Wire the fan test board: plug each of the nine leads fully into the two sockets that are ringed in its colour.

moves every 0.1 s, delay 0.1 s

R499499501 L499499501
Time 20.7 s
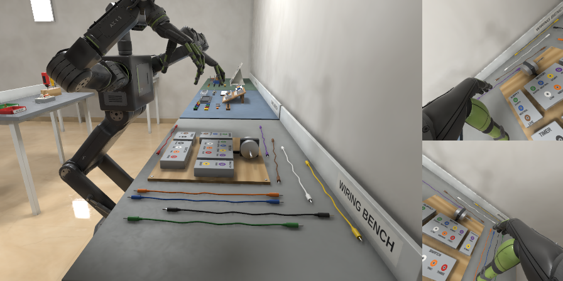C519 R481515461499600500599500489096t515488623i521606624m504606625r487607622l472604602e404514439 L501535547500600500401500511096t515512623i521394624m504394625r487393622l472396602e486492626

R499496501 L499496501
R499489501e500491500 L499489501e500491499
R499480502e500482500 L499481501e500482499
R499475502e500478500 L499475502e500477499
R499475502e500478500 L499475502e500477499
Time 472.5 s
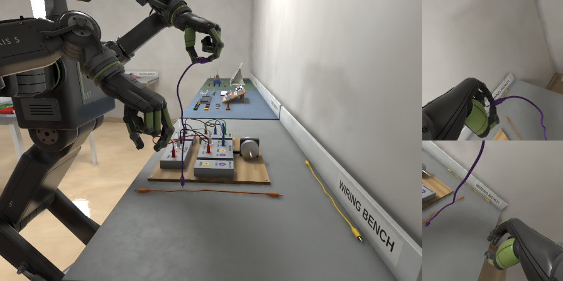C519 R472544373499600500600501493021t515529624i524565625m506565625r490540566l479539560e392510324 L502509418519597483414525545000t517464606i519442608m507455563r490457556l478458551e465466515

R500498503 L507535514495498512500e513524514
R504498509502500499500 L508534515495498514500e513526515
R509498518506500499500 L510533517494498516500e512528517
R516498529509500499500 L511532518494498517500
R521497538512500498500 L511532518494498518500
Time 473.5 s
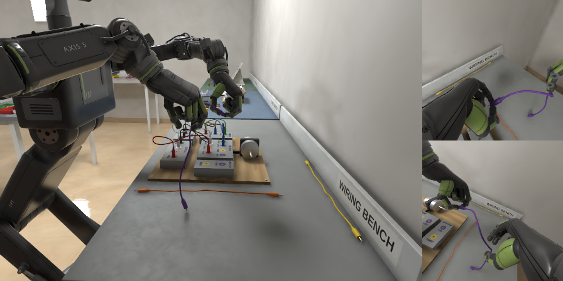C519 R489541402504595531600498492021t515529624i524565625m506565625r490540566l479539560e416512327 L511548434464585462410479537000t517464606i519442608m507455563r490457556l478458551e476498532

R525495545515501497500 L507522512495499512500e501523505
R525496545514501497500 L506519511496499510500
R525497545514501497500 L505514509497499508500
R525503543514500498500 L502513508498499506500
R526508540514500497500 L501507505499499504500
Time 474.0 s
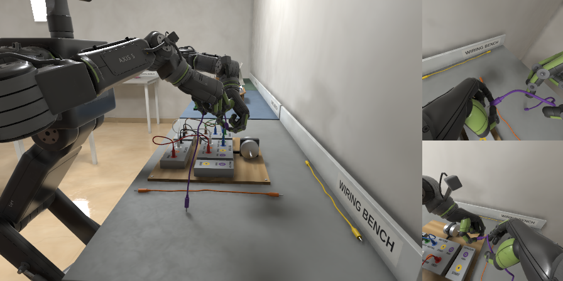C519 R504540428508583555600497490021t515529624i524565625m506565625r490540566l479539560e436516336 L514559439449573455415464537000t517464606i519442608m507455563r490457556l478458551e476510535

R522514531512501497500 L500503503499500502500
R516519518509501498500
R510520505506501499500
R503519496 Lt502495498i501505498
R499516493 Lt502494498i501506497
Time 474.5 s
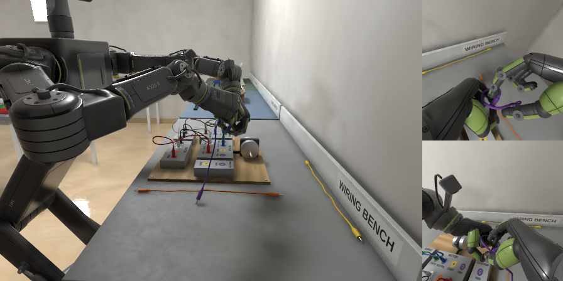C519 R514548439511572569599496489021t515529624i524565625m506566625r490540566l479539560e444526344 L514561440447571454416462538001t517464606i519442608m507455563r490457556l478458551e476513536

R498511494 Lt501493497i501507496
R499506496 Li501509495
R499502499 Lt500492496
Rm500500501 Lt500491496i502510494
hold
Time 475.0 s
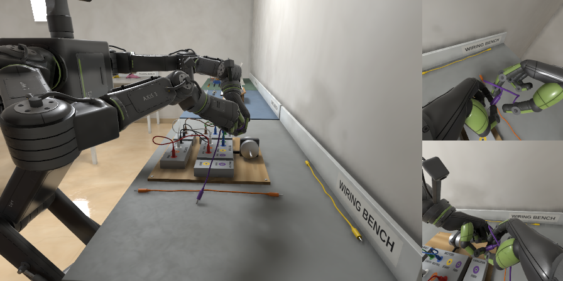C519 R514552436511572569599496489022t515529624i524565625m506566625r490540566l479539560e441529342 L514561440447571454416462538000t519463606i518441608m507455563r490457556l478458551e476512536

hold
Lt500491495
hold
Rm499499499
hold
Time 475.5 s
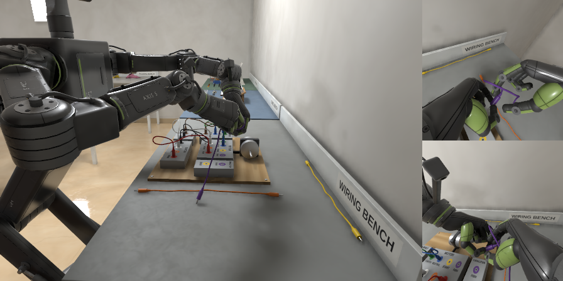C519 R514552436511572569599496489022t515529624i524565625m507566626r490540566l479539560e441529342 L514561440447572454416462538000t519463606i518441608m507455563r490457556l478458551e476512536

hold
R499498500
R498496498
R498493495
R498491493m501500500
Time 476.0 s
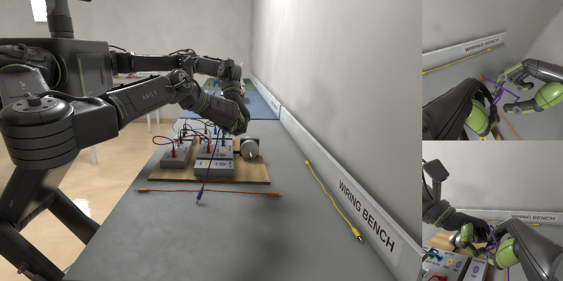C519 R513551435511572569599496489021t515529624i524565625m506565625r490540566l479539560e441528342 L514561440447571454416462538000t519463606i518442608m507455563r490457556l478458551e476512536

R497489491 Lt499495497i502508495
R497488490 Lt498498499i501505497
R498488490
R498489491
R498491495 Lt500496498
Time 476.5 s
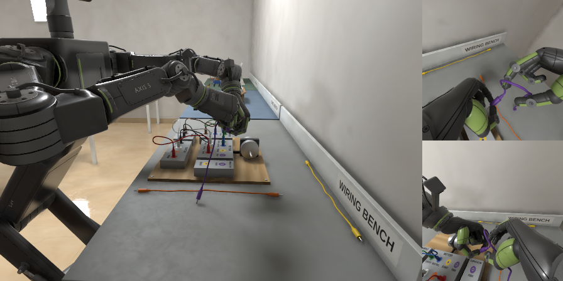C519 R513546430511572569599496489021t515529624i524565625m507565625r490540566l479539560e438525339 L514561440447572454416462538000t517464606i518442607m507455563r490457556l478458551e476512536

R498494497
R499496499
R499498500
hold
hold
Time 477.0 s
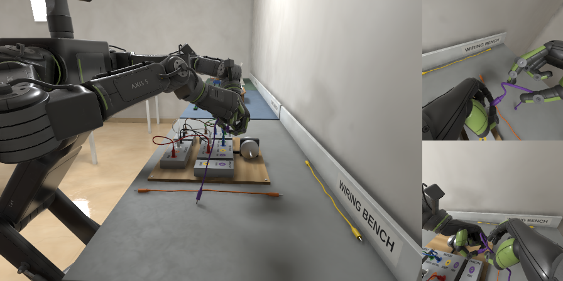C519 R513544428511572569599496489021t515529624i524565625m507565625r490540566l479539560e436524338 L514561440447572454416462538000t517464606i518442607m507455563r490457556l478458551e476512536

R500499502
R502500502
R503501503
R504503505
R504506507
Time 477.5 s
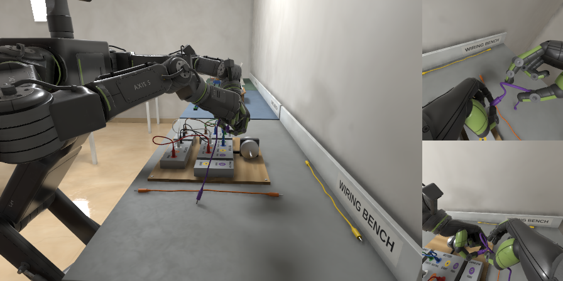C519 R514545429511572569599496489021t515529624i524565625m507565625r490540566l479539560e437524338 L514561440447572454416462538000t517464606i518442607m507455563r490457556l478458551e476512536

R503507509
R501508510
R500508510
R498508509e504503503
R497506508
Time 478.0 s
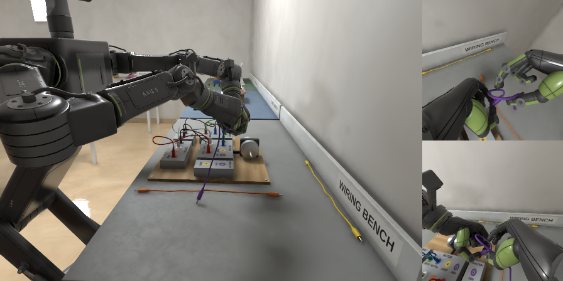C519 R515550434511572569599496489021t515529624i524565625m507565625r490540566l479539560e440527341 L514561440447572454416462538000t517464606i518442607m507455563r490457556l478458551e476512536

R496504506
R495504505
R495503505
Lt502495498i501505498
R498500502 Li501504499
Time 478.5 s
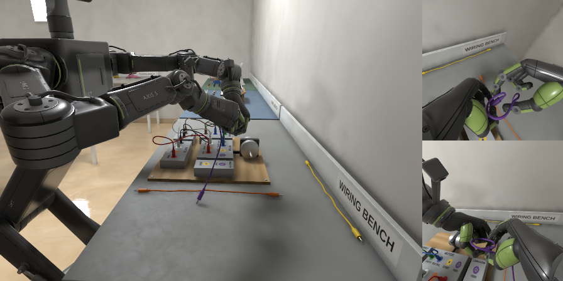C519 R514552436511572569599496489021t515529624i524565625m507565625r490540566l479539560e441528342 L514561440447571454416462538000t516464606i518442607m507455563r490457556l478458551e476513536

hold
R499499501
Lt501496498
hold
R500501501501499500500
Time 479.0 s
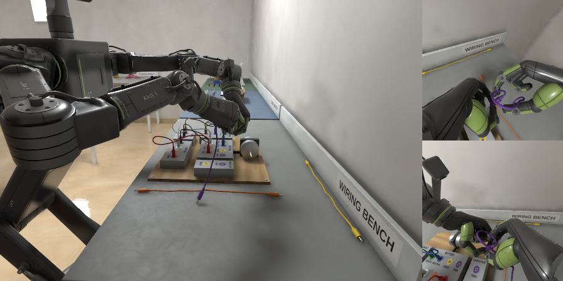C519 R514552436511572569599496489021t515529624i524565625m507565625r490540566l479539560e441528342 L514561440447572454416462538000t517464606i519442608m507455563r490457556l478458551e476513536

R500502501501498500500
R500504500501498501500
R500503500501499501500
R499501500501499500500
hold
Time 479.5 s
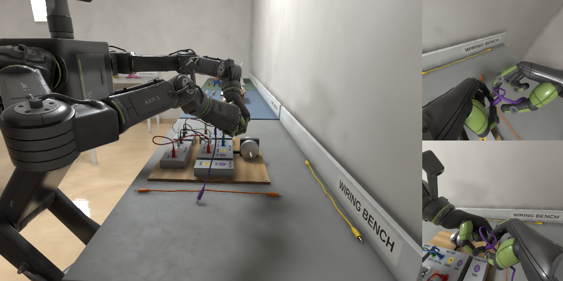C519 R514554436508570571600497491021t515529624i524565625m507565625r490540566l479539560e441529342 L514561440447572454416462538000t517464606i519442608m507455563r490457556l478458551e476513536

R499499501500500500500
hold
Rt500505500i500495500m500495500
hold
Ri500495500m500495500
Rt500504500i500495500m500495500
Rt500504500i500495500m500495500
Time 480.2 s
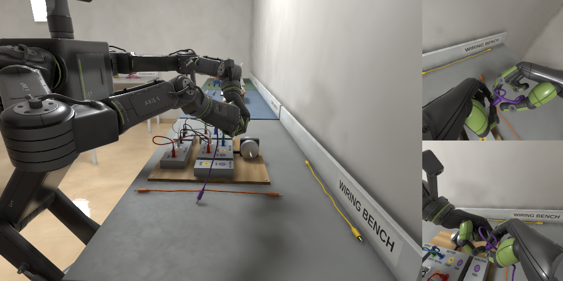C519 R514554436508570571600497492012t515533624i524561625m507560625r490540566l479539560e441529342 L514561440447572454416462538000t517464606i519442608m507455563r490457556l478458551e476513536

Rt500504500i500494500m500495500
Rt500501500i500494500m499500500
Rt500499500i500494500
Ri499493499
Ri499493498
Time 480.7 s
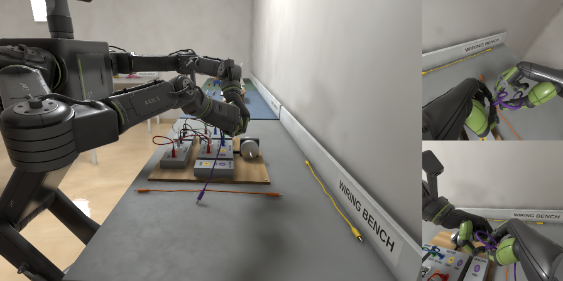C519 R514554436508570571600497492006t515534625i524554626m506558626r490540566l479539560e441529342 L514561440447572454416462538000t517464606i519442608m507455563r490457556l478458551e476513536

Rt501509497i499496498m500496498r500500499l500500499
Rt502515495i498495497m500493497r500500497l501500497
Rt501511497i499498499m500495498
Rt501511497i499497499r500500497l501500497
Rt501512497i499496499m500494498r500500497l501500497
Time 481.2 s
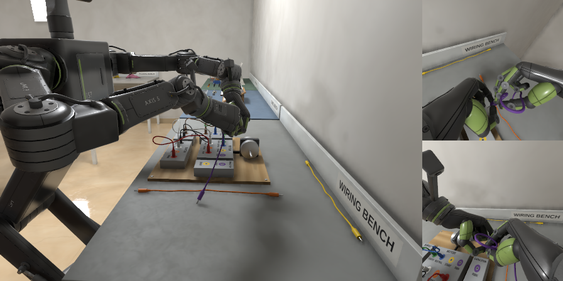C519 R514554436508570571600497492001t515537624i523549624m506557625r490540564l479539558e441529342 L514561440447572454416462538000t517464606i519442608m507455563r490457556l478458551e476513536

Rt501513496m500493497
Rr500500497l500500498
Rt501513496i498495498r500500497l500500498
Rl500500498
hold
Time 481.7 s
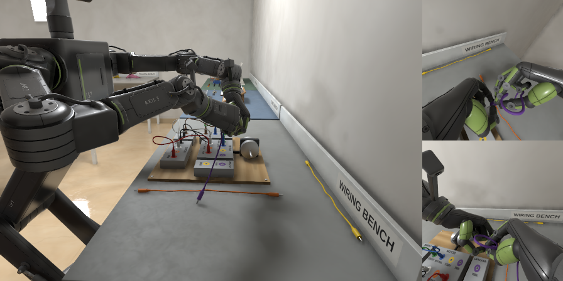C519 R514554436508570571600497492001t515537624i523549625m506557626r491540560l479539554e441529342 L515561440447572454416462538000t517464606i519442608m507455563r490457556l478458551e476513536

Rm499492497r499501498l500501498
hold
Lt501498499i500503499
Rt501514495r500502499l500501499 Lt500499500i500501500
Lt500502500i500498500
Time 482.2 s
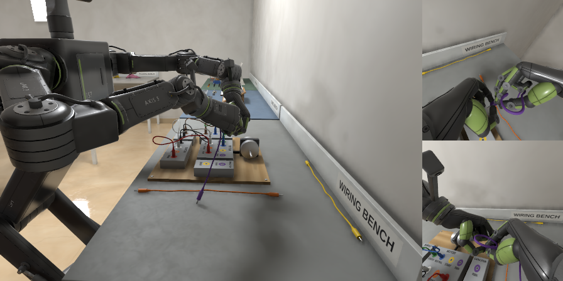C519 R514554436508570571600497492001t515537624i523549625m506557626r490540557l479540552e441529342 L514561440447572454416462538000t517464606i519442608m507455563r490457556l478458551e476513536

Lt500504500i500496499
Lt500508500i500491499m500500502r500501501l500501501
Lt500508500i499490499m500501506r500501502
Li499494500m500502507r500502506l501502505
Li499499500m500501507r500501504l501501504
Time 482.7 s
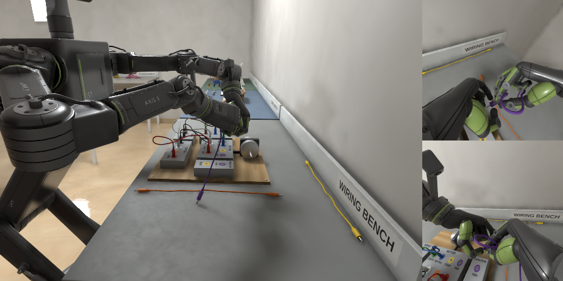C519 R514554436508570571600497492000t515538624i523548625m506557626r490542556l478541551e441529342 L514561440447572454416462538012t517471606i518433608m507456565r490458557l478459551e476513536

L500498502m500500505
L501497504m500499504r500502503l500500502
L504494507r500502503
R499499502499500500500 L507491511r500501503l500500502
R499500504497500500500 L510487516500500499500r500500502l500500502
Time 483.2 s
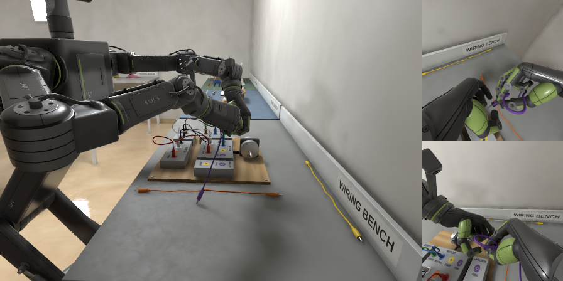C519 R514554436508570571600497492000t515538624i523548625m506557626r490542556l478541551e441529342 L516560442447572454416462538014t517474606i517432608m507456574r490461563l478460556e476512536

R498502508493500500500 L512484520500502495500
R497504513489500500500 L514482525500504491500r500499501l500500502
R496506518485501500500 L517480530499506487500r500499501l501500501
R496507520482501500500 L518482534499508485500e492495518
R496506521481501500500 L519488537499508484500
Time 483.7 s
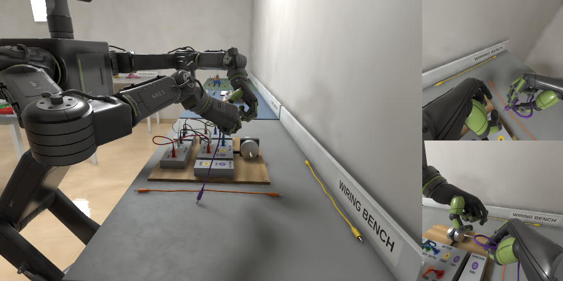C519 R513557441508580559600496492000t515538624i523548625m506557626r490542556l478541551e447528347 L524552453454578457414473543014t517474606i517432608m507456574r490460565l478461559e474510542

R497506521481501500500 L520495538499508483500
R497507521481501500500e527488534 L519503538499508483500
R497508520482500500500e525487537 L519508537499508483500
R496509519482500500500 L518512536499508483500
R496511517481501500500 L517517535500508483500
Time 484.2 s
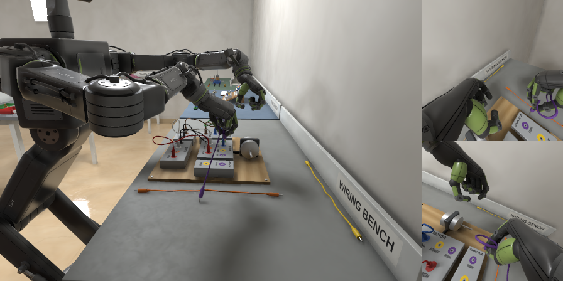C519 R512562451508596527599493493000t515538624i523548625m506557626r490542556l478541551e462523365 L536551474474588461417501556014t517474606i517432608m507456574r490460566l479460559e469514553

R497513515482501500500 L516520534500508482500
R497514513483501500500 L515522533499508482500
R497517509486500500500 L515524532499508483500
R498519506490500500500 L514526530499508483500
R499521501495500500500e502506512 L514527529500508483500e497522496
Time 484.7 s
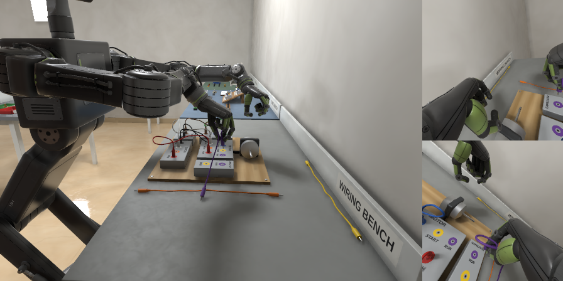C519 R511570458508600495599491494000t515538624i523548625m506557626r490542556l478541551e470521384 L546563493497592461431526567014t517474606i517432608m507456574r490460566l479460559e463526559

R499519499 L514528528500508483500e499522491
R499513499500500500500 L513527526500507483500e502521488
R499507499 L510524522500506485500
R499503499 L507516517500505489500
L504510510500504493500
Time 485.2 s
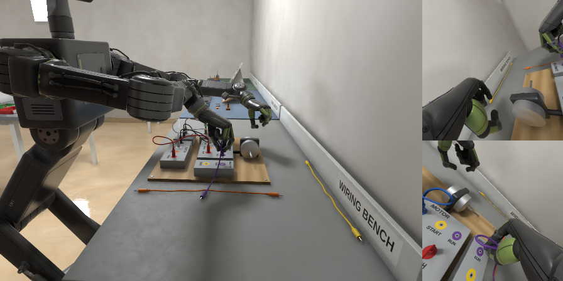C519 R511579458508599490599491495000t515538624i523548625m506557626r490542556l478541551e470524387 L555578508519589459452545575014t517474606i517432608m507456574r490460566l479460559e462538555

L501504503
hold
hold
hold
hold
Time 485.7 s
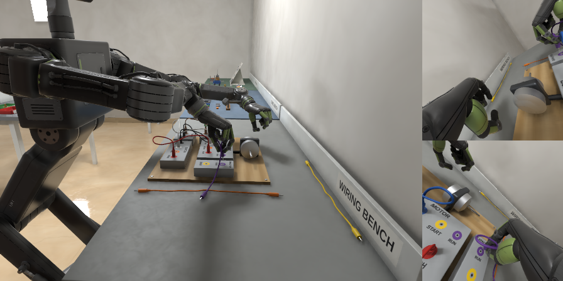C519 R511579458508599490599491494000t515538624i523548625m506557626r490542556l478541551e470524387 L556581511523588458457548577014t517474606i517432608m507456574r490460566l479460559e464539552

hold
R499498498 L498497498
L498497497
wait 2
R499501499499500501500
R500502499497500503500
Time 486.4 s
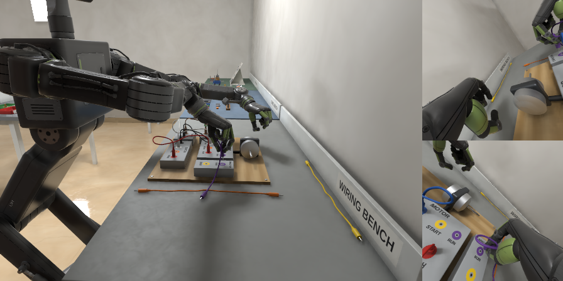C519 R511579458508599490599491494000t515538624i523548625m506557626r490542556l478541551e470524387 L556581510523588458457548577014t517474606i517432608m507456574r490460566l479460559e464539552

R500504500495500506500
R500506500494500507500
R500506500495500506500
R500506499496500504500
R499505499498500502500
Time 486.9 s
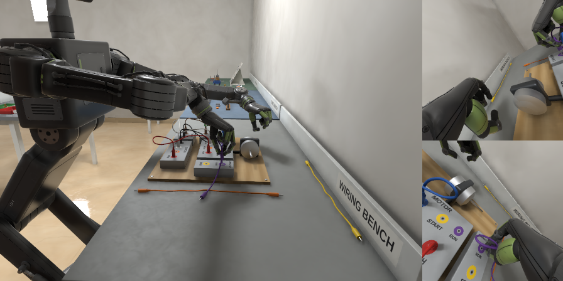C519 R511582458499599483600500495000t515538624i523548625m506557626r490542556l478541551e471524392 L556581510523588458457548577014t517474606i517432608m507456574r490460566l479460559e464539552

R499504498
R499503498
R499503498t501514495i499495498r500501499l500501500
Rt502516494i499494497m500491495
Rt502518493i498493497m500490495
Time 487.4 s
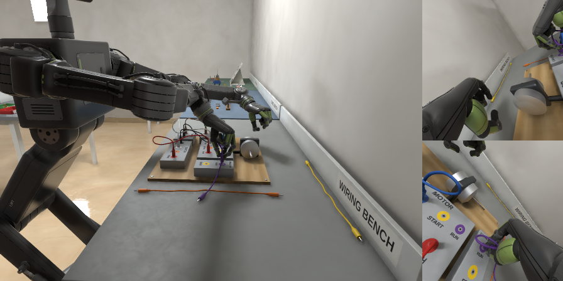C519 R511584457497598480600502495000t515538624i523548625m506557626r490542556l478541551e471525393 L556580510523588458457548577014t517474606i517432608m507456574r490460566l479460559e464539552

Rt502519493
hold
hold
R499501499
R499503498500500501500
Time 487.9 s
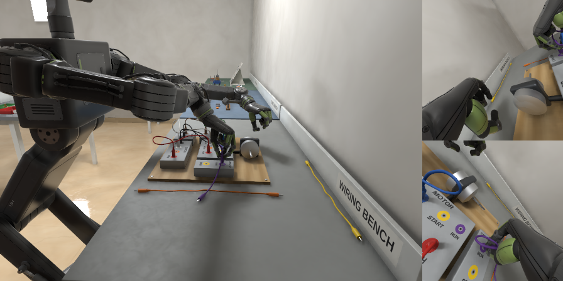C519 R511585457497598480600502495000t515538624i523547624m506557626r490543556l478542551e471525393 L556581510523588458457548577014t517474606i517432608m507456574r490460566l479460559e464539552

R498505498
R498507498
R498509498
R497511498499500501500
R497511497
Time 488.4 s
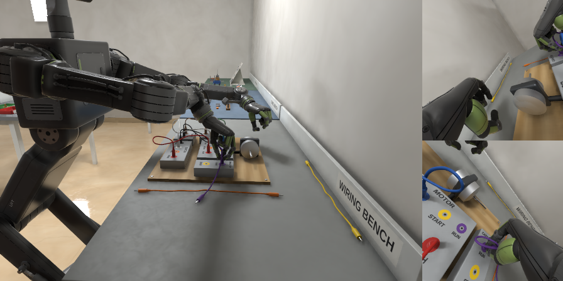C519 R511586457496598480600503495000t515538624i523547624m506558625r490543556l478542551e471526393 L556580510523588458457548577014t517474606i517432608m507456574r490460566l479460559e464539552

R497509497
hold
hold
Rt502515494i499496498m500491496r500500501 L500495499
Rt502505497i501505500m500498498r500499504l501498502 L499491499
R497507497t501494500i502513502m500505500r500498509l501499505 L499490499
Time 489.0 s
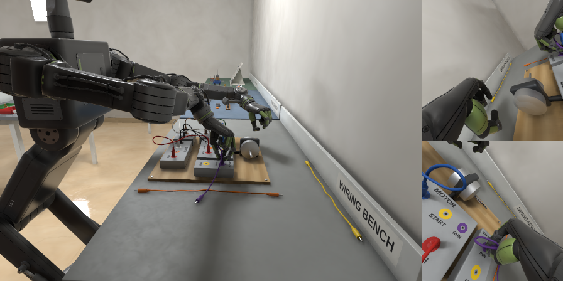C519 R511587458496598479600503495000t514538624i523547624m506558625r490543556l478542551e471527393 L556580510523588458457548577014t517474606i517432608m507456574r490460566l479460559e464539552

R498505498t500490501i501519503m500507501r500499506l501498505 L499491499
R499502498t500488502i500517502m500507501r500499503 L499493499
R499497499t500493501i499512500r500500502
R499495500t500498500i500503499m500501500l500500502
R499495500i500499500l500500502
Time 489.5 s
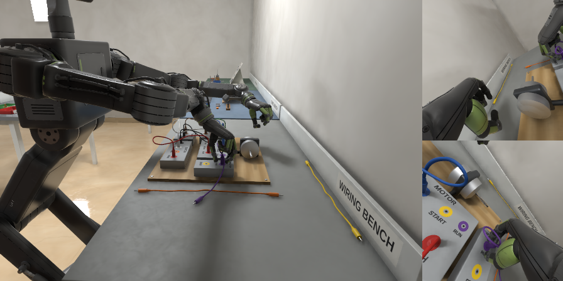C519 R511589457495598479600504495021t515529625i524565626m506565626r490541563l479540556e471527393 L556577510523588458457548577014t517474606i517432608m507456574r490460566l479460559e463538553

R499495500r500500502
R499493500r500499501l500500502
R499486500e502490502
R499479499
R499471499
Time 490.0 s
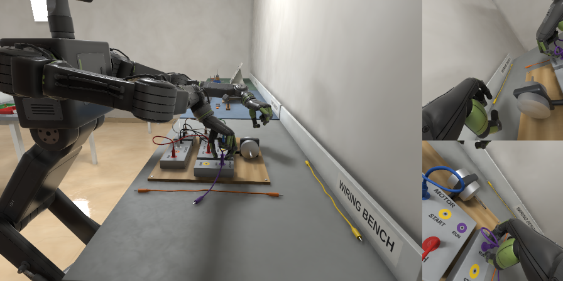C519 R511585457495598479600504495022t515528624i524565626m506566625r490540566l479540559e471525393 L556577510523588458457548577014t517474606i517432608m507456574r490460566l479460559e463538553

R499467499l500499500
R499464500
R499467499
R499474499500500499500
R499482499
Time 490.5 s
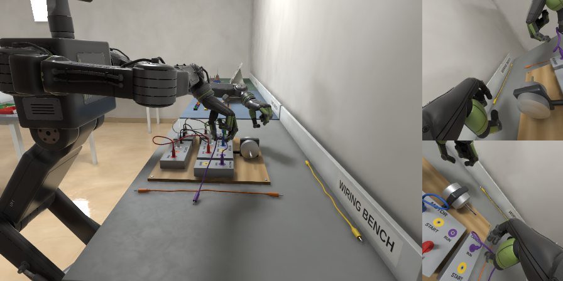C519 R511568458495598479600504495022t515528624i524565626m506566625r490540566l478539559e472517392 L556577510523588458457548577014t517474606i517432608m507456574r490460566l479460559e463538553

R498491499e500494499
Re500495499
hold
hold
hold
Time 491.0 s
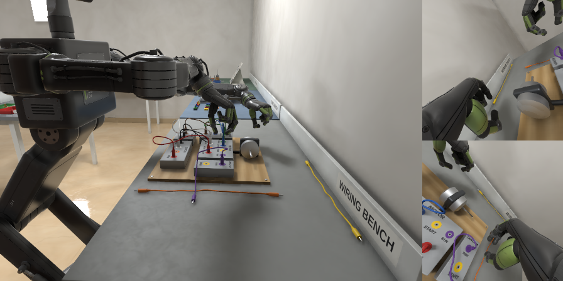C519 R511564457496598479600503495022t515528624i524565626m506566625r490540566l478539559e472513392 L556577510523588458457548577014t517474606i517432608m507456574r490460566l479460559e463538553

Rt500496501i500506501m500496497
Rt500484502i498519502m499484486
Rt500470501i497532500m499477466
Rt500466498i494532497m500482460
Rt500474497i494522496m501493468
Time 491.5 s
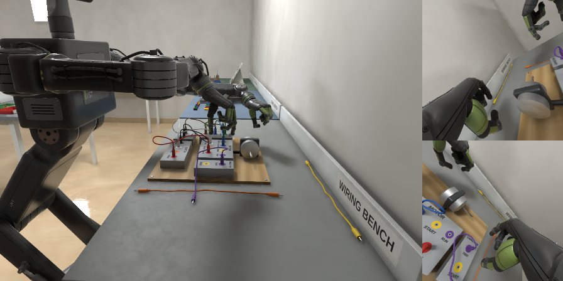C519 R511564457496598479600503495045t515507627i521591628m505545601r490540566l478539559e472513392 L556577510523588458457548577014t517474606i517432608m507456574r490460566l479460559e463538553

Ri495510497
hold
Rm500501496
hold
Lt500502504i499496506m499500504
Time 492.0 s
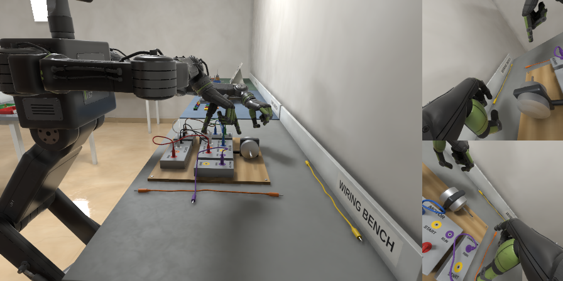C519 R511564457496598479600503495071t515488623i516606624m506543576r490540566l478539559e472513392 L556577510523588458457548577014t517474606i517432608m507456574r490460566l479460559e463538553

Rm500501499 Lt500512514i500484515m499495523
Lt500525518i501471516m498472544
Lt499532513i506470510m498448544
Lt499525504i506479502m498447527
Lt498513499i505492499m503465507
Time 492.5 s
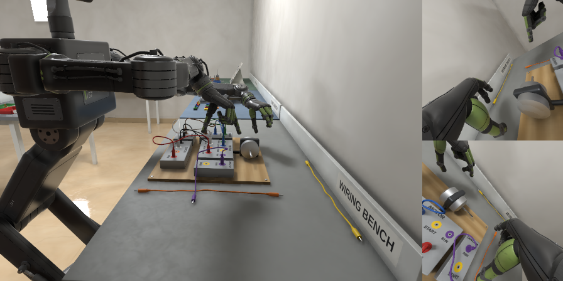C519 R511564457496598479600503495072t515488623i516606624m506544574r490540566l478539559e472513392 L556577510523588458457548577078t517502625i520399625m503420623r490460566l479460559e463538553

Lt498506498i502497499m503483500
hold
Li501499500
Lt500501500
hold
hold
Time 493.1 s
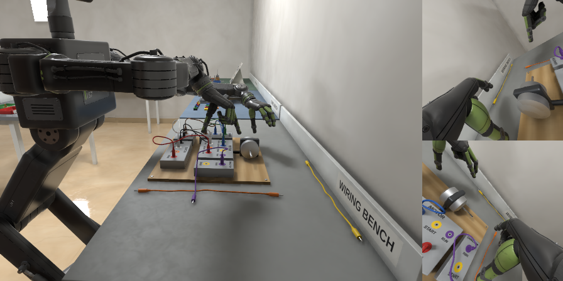C519 R511564457496598479600503495072t515488623i516606624m506544574r490540566l478539559e472513392 L556577510523588458457548577096t515512623i524394624m507394625r490460566l479460559e463538553

hold
hold
R497500496t500514502i499491502 L497495497499498501500t500486501i500510501m500510500
R495503492501500499500t500516501i499488502 L494491494498497503500t500484501i500512501m500512500
R493506486502500499500t500514499i500488501 L491486490498495505500t500486501i500512500m500512500
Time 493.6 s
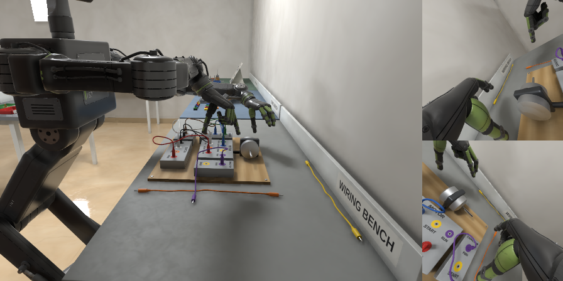C519 R510564457496598479600503495062t515495624i515600625m506544574r490540566l478539559e472514392 L556576510523588457455548575090t515505624i524401626m506399625r490460566l479460559e463538554

R490508481503500500500t500509493i500489494 L489482486497493507500t500488500i500510500m500512500
R488508478503501500500t501511487i500490490 L487480483495492508500t500486500i500511500m500512500
R488508477502501499500t501510485i501488483 L486479483494492509500t500487500i500512500m500512500
R488509477502500499500t501511488i501490487 L486479483495492509500t500489500i500511500m500512500e494486513
R488508477503500500500t501512494i501490493 L486480482495491509500t500491500i500512500m500512500
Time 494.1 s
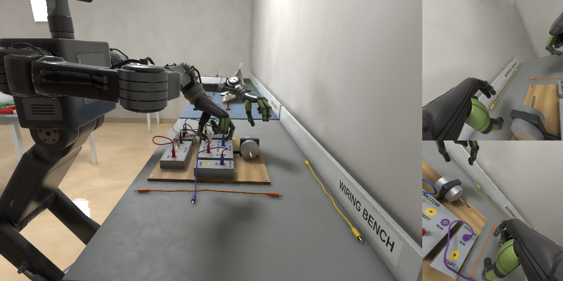C519 R505569446498599484600501494032t516514611i516579612m506544574r490540566l478539559e469517380 L550567502516587453439546564050t515484625i524419626m506418625r490460566l479460559e458535562

R488508477503500500500i501490498 L485481482495491509500t500491500i500512500m500512500
R487508477503500500500t501504499i501495499 L485482481495491509500t500498500i500505500m500505500
R487508476502500500500t501505500i501495500e487503474 L485482480495491509500t500496499i500503499m500503499
R488508476502500499500t500498500i500499500e486502475 L484483480495492509500t500497500i500504500m500504500
R488508477503500499500t499498499i500496499m500500498r500500499l500501499 L483485480494492509500t500496500
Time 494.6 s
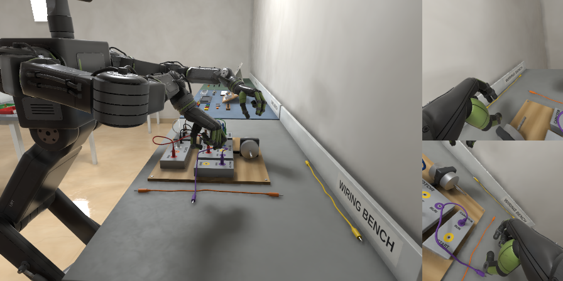C519 R499574434498599489600501495015t517526607i517569608m506544574r490540566l478539559e463520366 L542557492510585448422539549030t515475624i524431625m506431625r490460566l479460559e455526568

R488510478503500500500t500501500i500497500m500499500r500500501l501500500 L483486479494491509500t500499500i499500500m500500501
R489511478503501500500m500500501 L483488479495491509500t500491498i499504499m500504499r500500499l500500499
R489512478t501504500m500500501l500500501 L483489479495491509500t499500500i500501500m500501500r500500501l500501501
R489513479502500499500t500502499i500497499r499500500 L482491478495491509500t500495499i500504500m500504499r500500499l500501500e504482498
R489515481503500499500t500505498i501493498m500500497r500500497l500500498e480505479 L482492477495491510500t500503501i501499500m500499500r500500501l500500501e505489498
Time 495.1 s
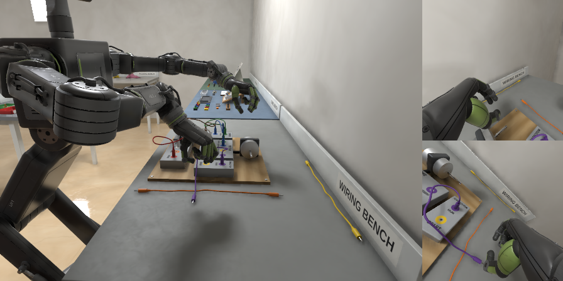C519 R493580423499600494600501494012t517527606i517566608m506543574r490540566l479539560e453524352 L533551481506581441410529531019t515470624i523435625m506435625r490460566l479461559e455516570

R490517482503500500500t500500499i500498500m500501500r500500499l500500499 L481495477495491510500
R492518484503500500500t500500501i500502501m500500501l501500500 L482496477495491509500
R493521487502500500500r500500501l500500501 L482500478495491509500
R494519490502500499500r500500501 L482500478494492509500
R496516494 L482503479495492509500
